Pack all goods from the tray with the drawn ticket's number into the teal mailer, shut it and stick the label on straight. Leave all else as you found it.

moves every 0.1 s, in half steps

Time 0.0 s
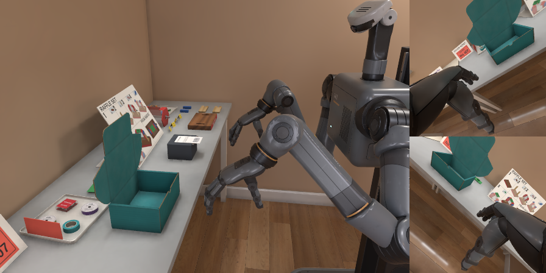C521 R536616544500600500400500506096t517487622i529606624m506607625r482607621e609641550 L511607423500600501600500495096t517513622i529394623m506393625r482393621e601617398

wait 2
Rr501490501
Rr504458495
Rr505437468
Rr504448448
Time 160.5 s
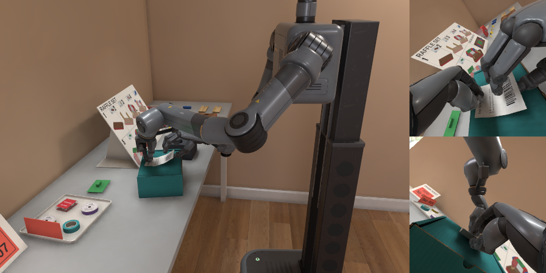C521 R461621533427567489434426491020t517527623i525564624m506564624r487540566e560598614 L440627532496600508539509409000t517457622i524448625m506451623r486457557e521572452

hold
hold
hold
R494502501
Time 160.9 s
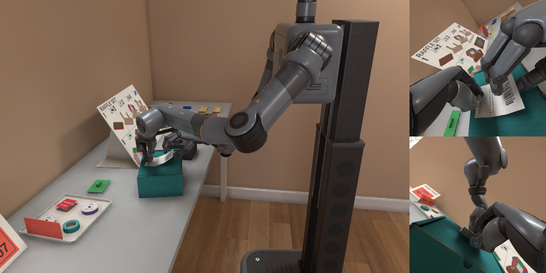C521 R461621533426567489434426491018t517530624i525564624m506564624r487540566e560598614 L440627532496600508539509409000t517457622i524448625m506451623r486457557e521572452

hold
hold
R496504499
hold
R498502500
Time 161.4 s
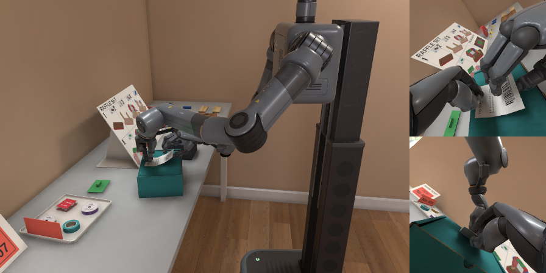C521 R461621533426567489434426491018t517530624i525564624m506564624r487540566e560598614 L440627532496600508539509409000t517457622i524448625m506451623r486457557e521572452

R510500502
R523500506
R537502508500498498500 L501518496
R549502508
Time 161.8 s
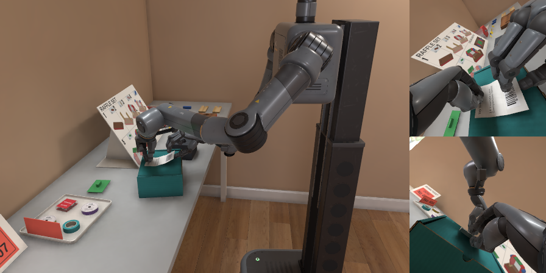C521 R466621534427567489433426491018t517530624i525564624m506564624r487540566e564598617 L440627532496600508539509409000t517457622i524448625m506451623r486457557e521572452

R549506508501494496500 L501516496
R545508507501492494500
R544518505501490494500
R540526502501490496500
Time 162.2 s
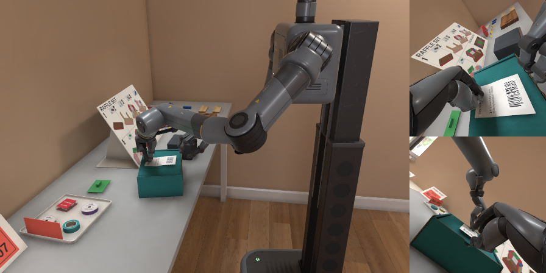C521 R477623535430570485432428487018t517530624i525564624m506564624r487540566e571597622 L440627532496600508539509409000t517457622i524448625m506451623r486457557e521572452

R530536503501494496500e505492519
R518542503500496498500
R502550500
R490550498 L503516496
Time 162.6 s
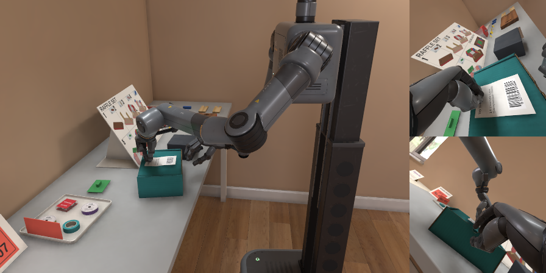C521 R482632535431570483431429484018t517530624i525564624m506564624r487540566e571596625 L440627532496600508539509409000t517457622i524448625m506451623r486457557e521572452

R482536497 L507516497
R480522499500500498500 L513516496
R482510499 L525516498
R486504502 L536516500
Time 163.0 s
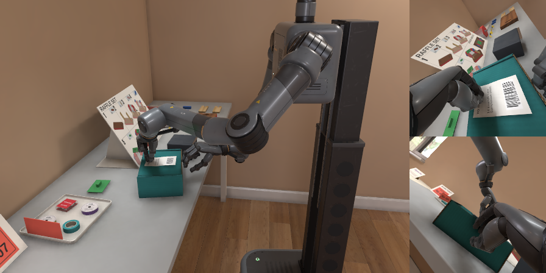C521 R479637535431570483431429484017t517530624i525564624m506561623r487540566e568597623 L442627532496600508540509409000t516457622i524448625m506451623r486457557e522572451

R488504502 L540516500
Rm500504502 L540516500
Rm500506502 L540516500
Rm500506503 L540516500
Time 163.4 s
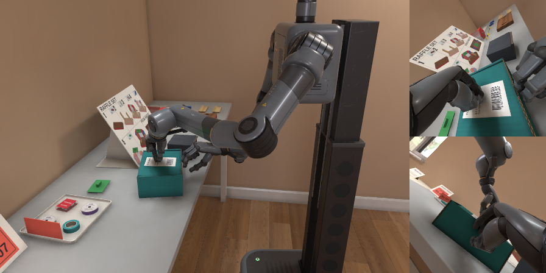C521 R478636535431570483432429484016t517530624i525564624m506560623r487540566e568597622 L450627532496600508540509409000t516457622i524448624m506451624r486457557e527574447

Rm500507503 L540514502
Rm500507503 L540514502
Rm500507502 L538512500t502493499
Rm500507502 L538512500
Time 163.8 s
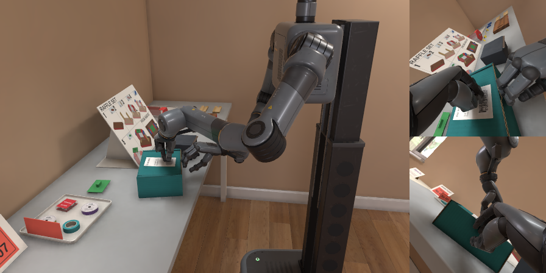C521 R478637535431570483432429484017t517530624i525564624m506562625r487540566e568597622 L458627533496600508540509409000t516457622i524448625m506451624r486457557e532575444

Rm500507502 L533512499500500498500t502493498
L524512500i499507498
Rm500507502 L514512500m500504498
hold
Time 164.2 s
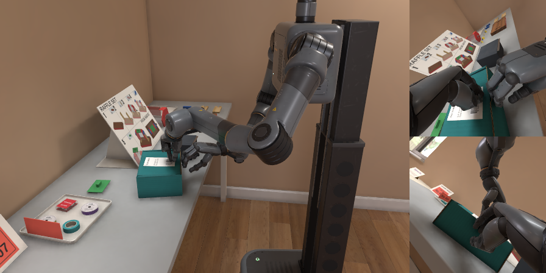C521 R478637535431571483431429484018t517530624i525564624m506564625r487540566e568597622 L463628533496600508540509409000t517456622i524447625m506450624r486457557e535576442

hold
Rm500506501
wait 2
Rm500505501 L500502498
R496500501 L498494500
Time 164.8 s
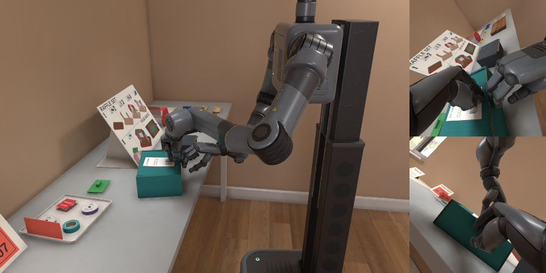C521 R478637535431571483431429484019t517530624i525564624m506567625r487540566e567597622 L463628533496600508540509409000t517457622i524448625m506451624r486457557e535576442

L483486503
R502500500m500501500 L467480507
Rm500499500 L439486513
R502500500m500496499 L418494517
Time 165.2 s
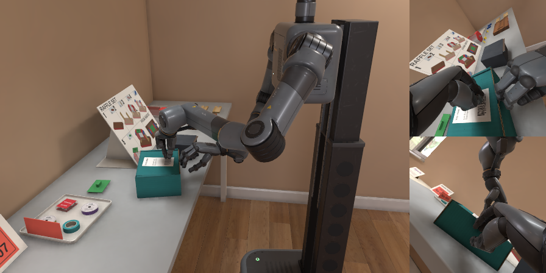C521 R478637535431571483431429484021t517530624i525564624m506569626r487540566e567597622 L456625535497600508540509409000t517457622i524448625m506451624r486457557e529575445

Rm500495499 L408498520
L412500518
L437506514t501496499i500505498m500502499r500500499
L463512506t501500500i500503499m500501500r500500501
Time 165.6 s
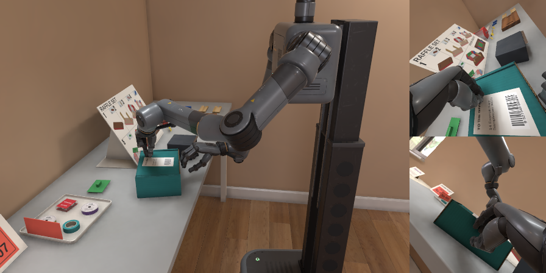C521 R477637535432571483431430484018t517530624i525564624m506564625r487540566e568597622 L439625539497600508539509409000t517457622i524448625m506451624r486457556e518572456

L484516501t500500499i500502499m500499500r500501502
L496516499t500500499m500499500r500501503
L508514499t500497499i500503499m500501500r500501503
L518514499t501493498i500505498m500503499
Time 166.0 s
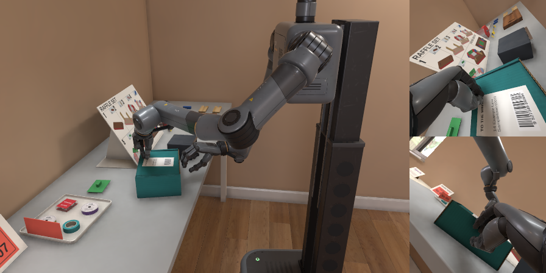C521 R478637535432571483431429484018t517530624i525564624m506564625r487540566e568597622 L437626539496600509540509409000t516458622i524448625m506450624r487458559e517572458

L534514501t502492498i499506498m500504498r500500499
L549514500r500499498
L555514499r500499497
L555514499
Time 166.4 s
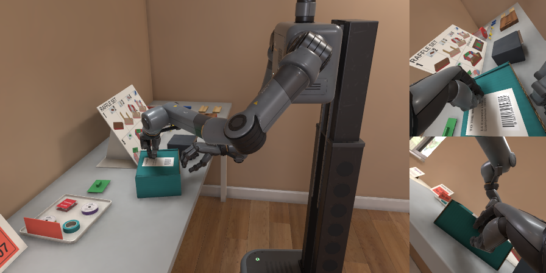C521 R478637535432571483431429484018t517530624i525564624m506564625r487540566e568597622 L444627539496600508540510409000t516456622i524447625m506450624r486457558e522574454

L555514499
L555514499
L555514501
L553514500i499507497m500505498
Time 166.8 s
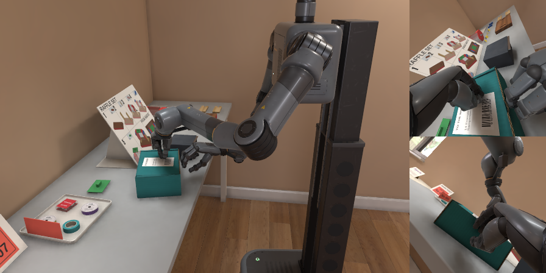C521 R478637535432571483431429484018t517530624i525564624m506564625r487540566e568597622 L455627539495600508540510409000t516456622i524447625m506450624r486457557e528577449

L545512499t501496499i500506498m500503499
L533508497t502495499
L517498497
L501486494t502494498i499507497m500504498
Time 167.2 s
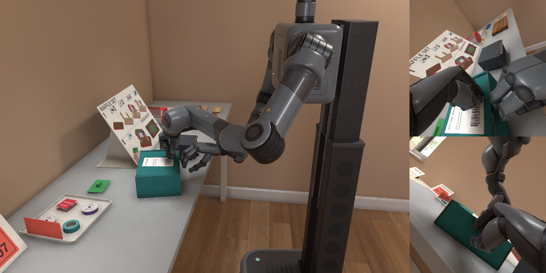C521 R478637535432571483431429484018t517530624i525564624m506564625r487540566e568597622 L461627539496600508539509409000t517457623i524448625m506450624r486457557e532577446

L475482482
L449486466t501493497
L430494454
L421496449
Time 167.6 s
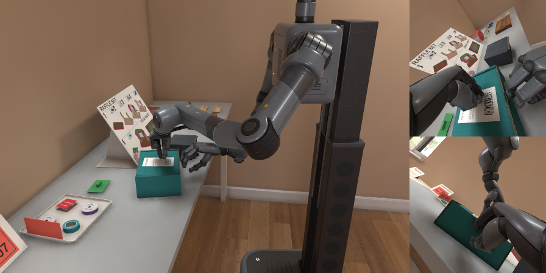C521 R478637535432571483431429484018t517530624i525564624m506564625r487540566e568597622 L451625533497600508540509409000t516457622i524448625m506451624r486457557e527573446

L424500454
L435504461
L461510478t501496499i500504498m500502499r500499499
L483516491t501500500i500502499m500500499r500500501
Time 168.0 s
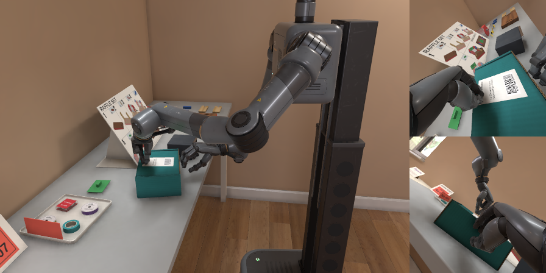C521 R478637535432571483431430484018t517530624i525564624m506564625r487540566e568597622 L438625525497600509540509409000t516457622i524448625m506451624r486457557e522570449

L496518497m500499500r500501502
L504514501m500500499r500502503
L518514501t500496499i500504499m500502500r500501503
L532516501t501494497i500506498m500504498r500500501
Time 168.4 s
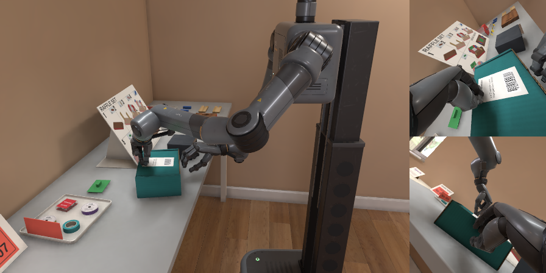C521 R478637535432571483431429484018t517530624i525564624m506564625r487540566e568597622 L438626525496600509540510409000t516457622i524447625m506449624r487459559e522571449

L546516501r500499498
L555516501
L557514499
L557514499t501494499r500500499e531502472
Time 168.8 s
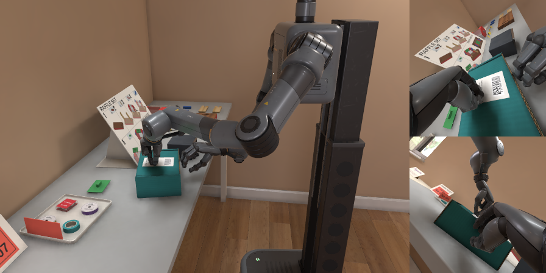C521 R478637535432571483431429484018t517530624i525564624m506564625r487540566e568597622 L448627525495600509540510409000t516457621i524448625m506450623r486458558e528572444

L555514501t502493499i500506498
L553514500
L553514500
L551514500
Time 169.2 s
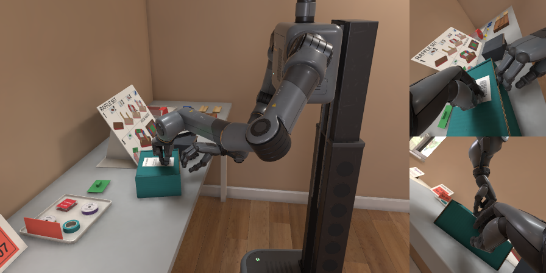C521 R478637535432571483431429484018t517530624i525564624m506564625r487540566e568597622 L457627525495600509540510409000t516456622i524447625m506450624r486458557e534572439

R504500501 L536508500m500504498r500499499
R510500502 L519500497
R521496505 L509484493
R531486511500498502500t500497500i500503500m500503500 L508464487
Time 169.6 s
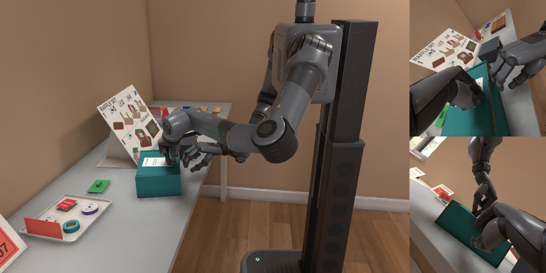C521 R480637536432571483431430484018t517530624i525564624m506564625r487540566e569597624 L462626524496600508540509409000t517457622i524448625m506450624r486457556e537572436

R524462526499498504500 L513446470500498500500t501497498i500504498m500501499r500501502
R511440542499498506500t500497500m500503500 L520438451502494500500t501501500i500500499m500497500r500501505
R500428549499498508500t500496500i500504501m500504500 L527440433506484503500t500510501i501492500m500489501r500503508
R498428548496496510500 L530446424511474506500t500506501i500496500m500494501r500501506
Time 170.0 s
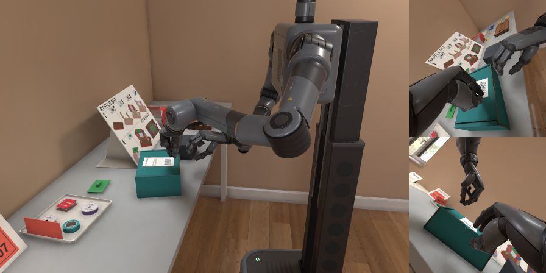C521 R483625543429568481434427483025t517526624i525568624m506568625r487540566e574592633 L466614514494599510545511411000t517459622i524446625m506446624r487458561e544564427

R497436542497496508500i500502500 L533448420513468508500t500509501i501492500m500492501r500501505
R499450534499498506500 L535450420515468508500t500511500i501490500m500490500r500500503
R499472518499500504500 L531458432513472508500t500512500i501488500m500488500
L524468449509478506500
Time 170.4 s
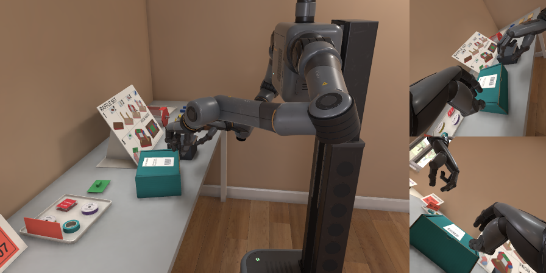C521 R483614550427565479438424483029t517524624i526570624m506570625r487540566e575587641 L473603497485597518563524426021t517472623i525434625m506434624r487459566e565551416

L511482471504488503500
hold
L498502500500498500500
hold
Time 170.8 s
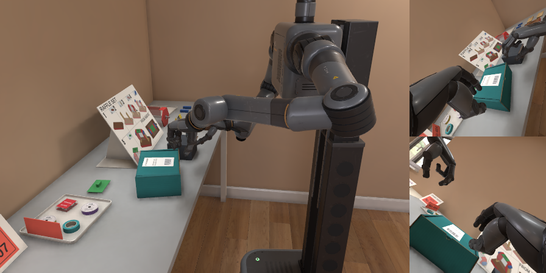C521 R483614550427565479438424483030t517524624i526570624m506570625r487540566e575587641 L474601494482597519566526430030t516476623i526430625m506430625r487459566e570548415

hold
hold
hold
R502498500
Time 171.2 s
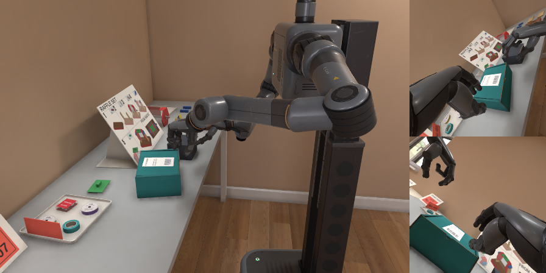C521 R483614550427565479438424483030t517524624i526570624m506570625r487540566e575587641 L474601494482597519567526430030t516476623i526430625m506430625r487459566e570548415

hold
hold
R502500500
hold
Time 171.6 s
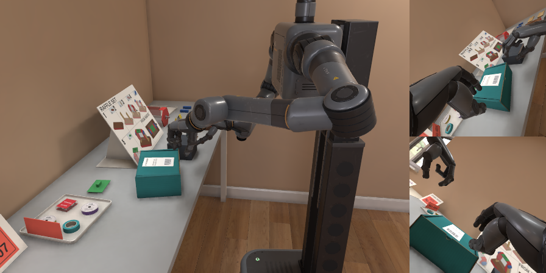C521 R483614550427565479438424483030t517524624i526570624m506570625r487540566e575587641 L474601494482597519567526430030t516476623i526430625m506430625r487459566e570548415

hold
hold
hold
hold
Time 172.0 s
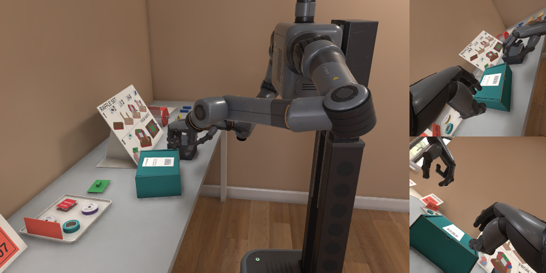C521 R483614550427565479438424483030t517524624i526570624m506570625r487540566e575587641 L474601494482597519567526430030t516476623i526430625m506430625r487459566e570548415

hold
hold
hold
hold
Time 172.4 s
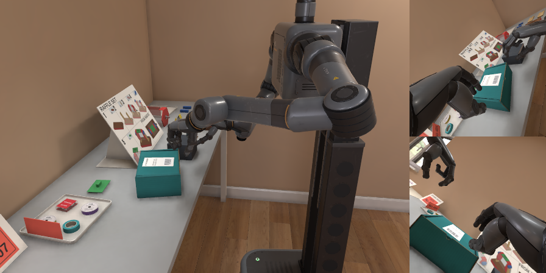C521 R483614550427565479438424483030t517524624i526570624m506570625r487540566e575587641 L474601494482597519567526430030t516476623i526430625m506430625r487459566e570548415

done
